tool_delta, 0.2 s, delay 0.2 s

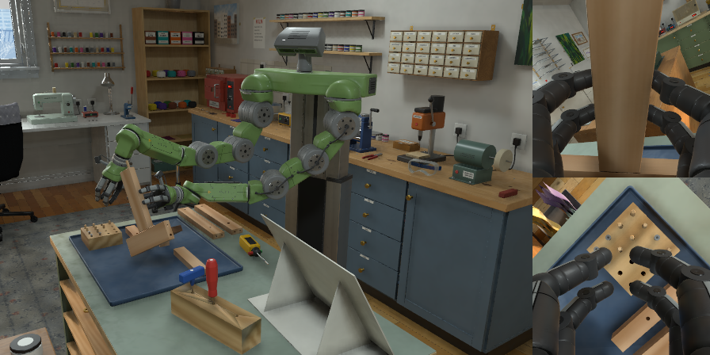R -574 570 1657, -42 91 0, 17 8 98, 15, tips 18 -15 146, 18 16 147, -18 16 147, -18 -16 146. L -403 505 1469, -56 -16 -82, -75 51 41, 42, tips 19 30 145, 18 -29 144, -18 -29 144, -18 30 145. Base. Camera 747, 0 28 96, 100 -2 0

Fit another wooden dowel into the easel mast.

R504534569490511500500t500500500i500500500m500501500r500500500 L501499500500500501485t500453474i499560455m499560456r499439455 B500500500
